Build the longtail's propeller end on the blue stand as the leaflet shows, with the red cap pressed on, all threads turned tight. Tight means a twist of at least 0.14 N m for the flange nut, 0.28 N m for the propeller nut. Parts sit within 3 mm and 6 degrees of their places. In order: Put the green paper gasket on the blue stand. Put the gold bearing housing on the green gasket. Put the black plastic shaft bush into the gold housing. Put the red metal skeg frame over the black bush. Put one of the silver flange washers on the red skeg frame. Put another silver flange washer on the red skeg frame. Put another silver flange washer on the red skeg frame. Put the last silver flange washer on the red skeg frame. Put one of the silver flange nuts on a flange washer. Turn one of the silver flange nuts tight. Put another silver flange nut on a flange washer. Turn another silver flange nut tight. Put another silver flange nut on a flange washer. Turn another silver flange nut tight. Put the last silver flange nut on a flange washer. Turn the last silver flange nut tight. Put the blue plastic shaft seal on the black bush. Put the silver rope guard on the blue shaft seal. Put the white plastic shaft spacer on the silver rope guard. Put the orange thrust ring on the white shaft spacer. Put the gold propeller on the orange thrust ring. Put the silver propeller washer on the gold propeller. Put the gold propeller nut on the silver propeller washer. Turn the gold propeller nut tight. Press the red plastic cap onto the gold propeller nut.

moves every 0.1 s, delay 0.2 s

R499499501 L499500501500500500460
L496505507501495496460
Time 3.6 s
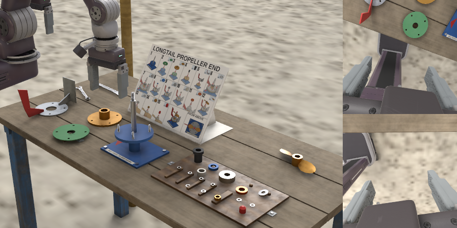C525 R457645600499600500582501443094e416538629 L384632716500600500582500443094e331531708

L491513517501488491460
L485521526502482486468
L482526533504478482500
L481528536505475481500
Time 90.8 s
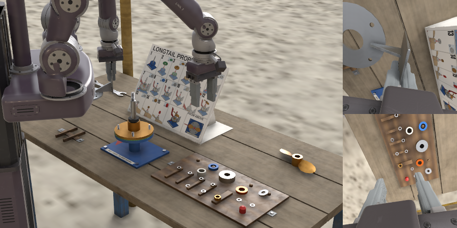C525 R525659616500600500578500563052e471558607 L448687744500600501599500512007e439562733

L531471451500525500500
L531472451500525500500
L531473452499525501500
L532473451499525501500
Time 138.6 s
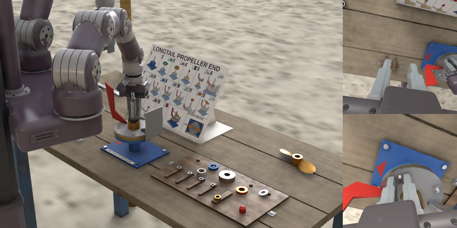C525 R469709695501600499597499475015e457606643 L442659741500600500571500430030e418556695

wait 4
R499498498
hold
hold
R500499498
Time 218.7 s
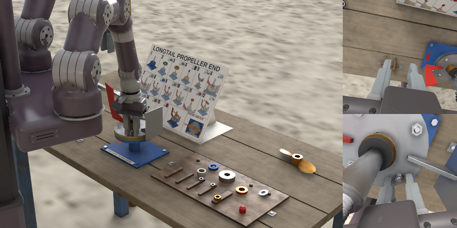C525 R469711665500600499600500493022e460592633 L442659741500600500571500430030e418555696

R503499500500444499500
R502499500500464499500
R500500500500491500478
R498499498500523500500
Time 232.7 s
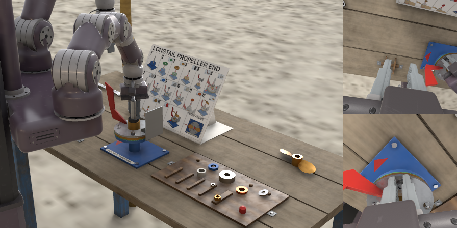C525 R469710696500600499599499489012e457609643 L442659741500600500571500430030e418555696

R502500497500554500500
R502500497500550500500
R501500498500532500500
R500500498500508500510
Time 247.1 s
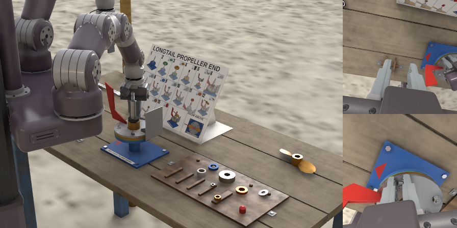C525 R470711696500600500590500456014e458609643 L442659741500600500571500430030e418555696

R501498497500536500500
hold
R499498498500502500500
hold
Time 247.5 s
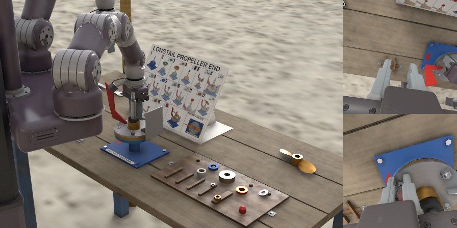C525 R470711696500600500563500422014e458608643 L442659741500600500571500430030e418555696

R499498498500496500510
R498498499500475500509
R497498500500453500500
R497499500500442500500
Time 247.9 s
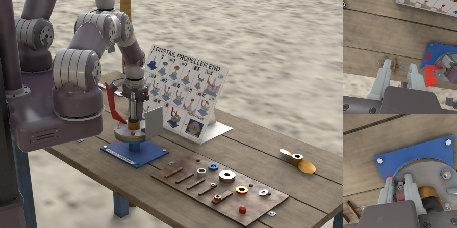C525 R470711696500600500574500432023e458608643 L442659741500600500571500430030e418554696

R497499500500440500500
R497499499500439500500
R497499498500439499500
R497499497500440499500
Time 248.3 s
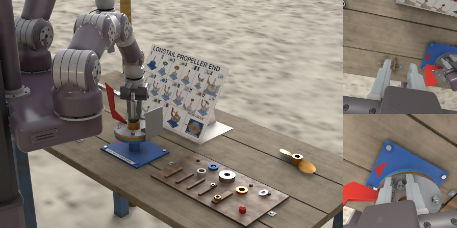C525 R469711696500600499599500513023e458609644 L442659741500600500571500430030e418555696

R497499497500444500500
R498499497500464500500
R499499498500491500477
R501499499500523500500
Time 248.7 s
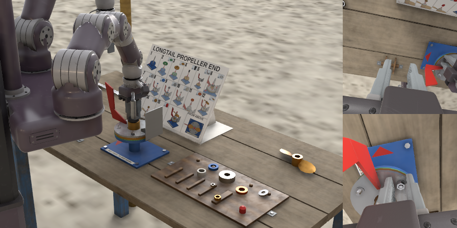C525 R468711696500600499564501577023e457608644 L442659741500600500571500430030e418555696

R502499500500547500500
R503499500500558500500
R503499499500561500500
R503499498500561500500
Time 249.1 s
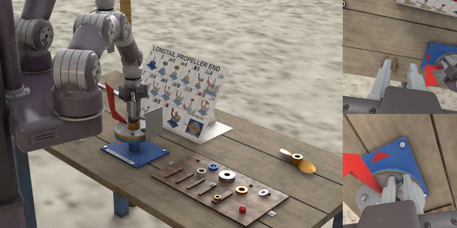C525 R469711696500600499595500532013e457609644 L442659741500600500571500430030e418555696

R503499497500560500500
R502499497500560500500
R502499496500557500500
R501499497500536500500
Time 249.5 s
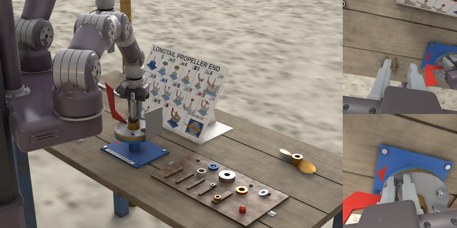C525 R470711696500600499578499438013e458609644 L442659741500600500571500430030e418555696

R500499498500509500510
R498499499500477500509
R497499500500453500500
R497499500500442500500
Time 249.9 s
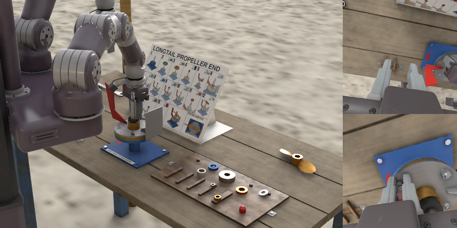C525 R470711696500600499574499432022e458609644 L442659741500600500571500430030e418555696

R497499500500440500500
R497499499501439500500
R496499498501439500500
R496499497500439500500
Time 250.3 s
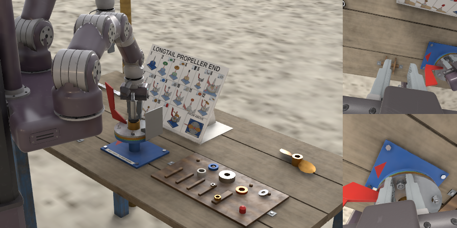C525 R469711696500600500597500524022e457609644 L442659741500600500571500430030e418555696

R497499497500444500500
R499499498500465500500
R500499498500491500478
R501499499500522500500
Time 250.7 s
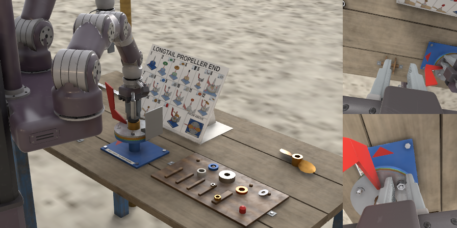C525 R468711696500600499565501576022e457608644 L442659741500600500571500430030e418555696

R502499500500547500500
R502499500500558500500
R503499499500561499500
R503499498500561499500
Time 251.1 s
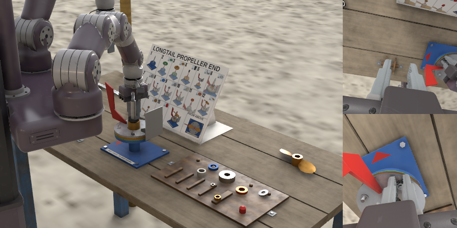C525 R469711696500600499598500521012e457609644 L442659741500600500571500430030e418555696

R503499498500561500500
R502499497500560500500
R502499497500556500500
R501499497500536500500
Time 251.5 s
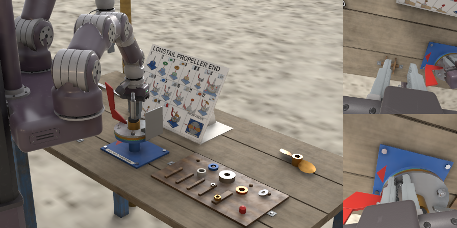C525 R470711696500600499578499438012e458609644 L442659741500600500571500430030e418555696

R500499498500509500510
R499499499500477500500
R498499500500453500500
R497498500501442500500
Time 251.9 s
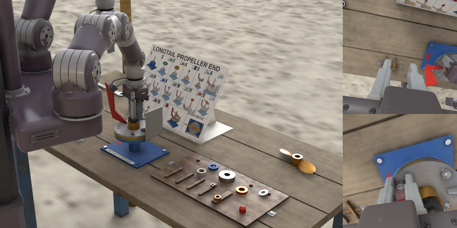C525 R470711696500600499580499440022e458609644 L442659741500600500571500430030e418555696

R496498500501440500500
R496499499500439500500
R496499498500439500500
R497499498500440500500
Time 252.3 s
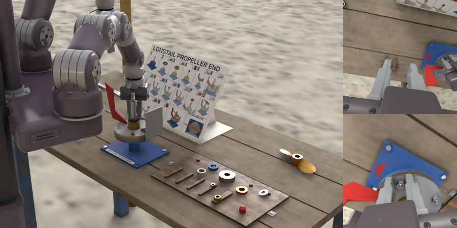C525 R469711696500600499597500524022e457609644 L442659741500600500571500430030e418555696

R498499497500444500500
R498499497501464500500
R499499498501491500478
R501499500500523499500
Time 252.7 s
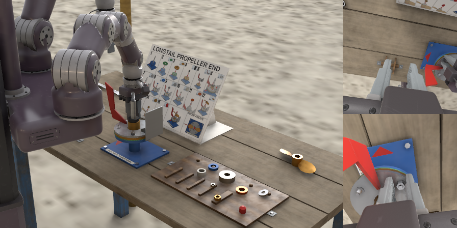C525 R468711696500600500563500577022e457608644 L442659741500600500571500430030e418555696

R502499500500547500500
R502499500500558500500
R503499499500560500500
R503499499500560500500
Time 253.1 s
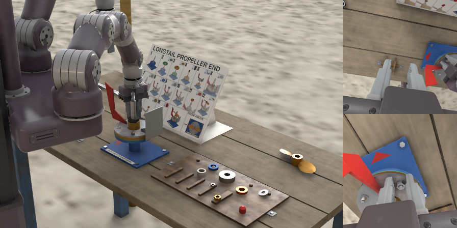C525 R469711696500600499598500521017e457608644 L442659741500600500571500430030e418555696

R503499498500561500500
R502499497500560500500
R502499497500556500500
R501499497500536500500
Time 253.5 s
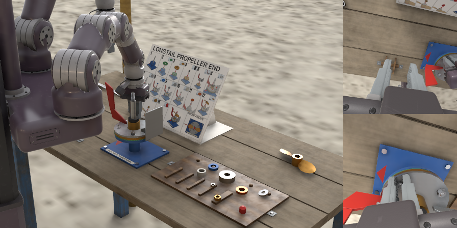C525 R470711696500600499578499438012e458609644 L442659741500600500571500430030e418555696

R500499498500510500510
R499499499500478500500
R498499500500453500500
R497499500500441500500
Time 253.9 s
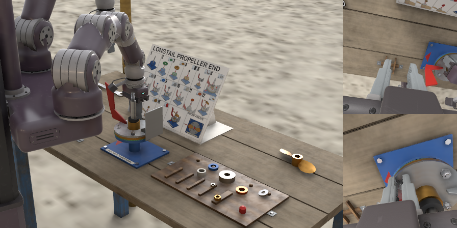C525 R470711696500600499579499439022e458609644 L442659741500600500571500430030e418555696

R496499500500439500500
R496499499500439500500
R496499498501440500500
R497499497501440500500
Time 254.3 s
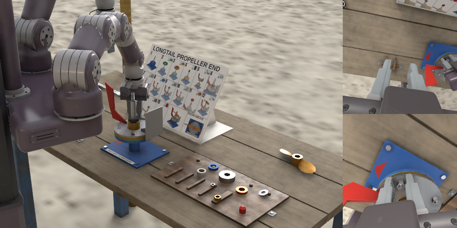C525 R469711696500600499599500513022e457609644 L442659741500600500571500430030e418555696

R498499497500443500500
R498498498500464500500
R499499499500491500478
R501499500500523500500
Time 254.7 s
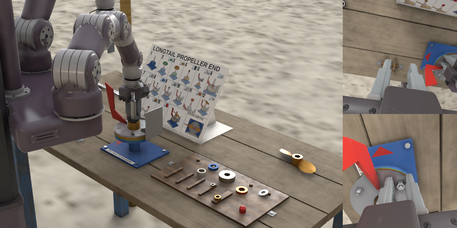C525 R468711696500600499564501577022e457608644 L442659741500600500571500430030e418555696

R502499500500547500500
R503499499500558500500
R503499499500561500500
R503500498500561500500
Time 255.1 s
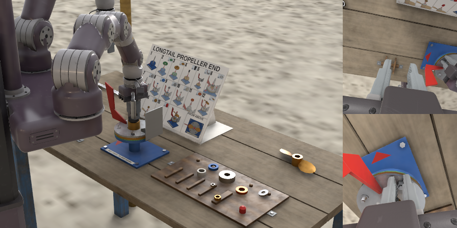C525 R468711696500600499595500532014e457608644 L442659741500600500571500430030e418555696

R503500497500560500500
R502500496500560500500
R502500496500557500500
R501499497500536500500
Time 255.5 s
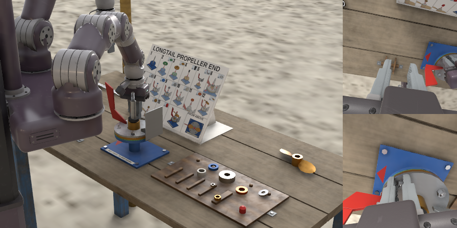C525 R470711696501600500584499446013e458608644 L442659741500600500571500430030e418555696

R500499497500513500500
hold
hold
R498499499500475500510
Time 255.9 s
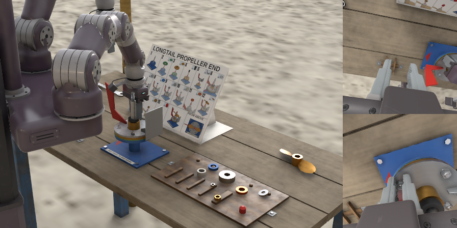C525 R470711696501600500563499422013e458608644 L442659741500600500571500430030e418555696

R497499500500451500509
R497499500500440500500
R497499500500439500500
R496499499500439500500
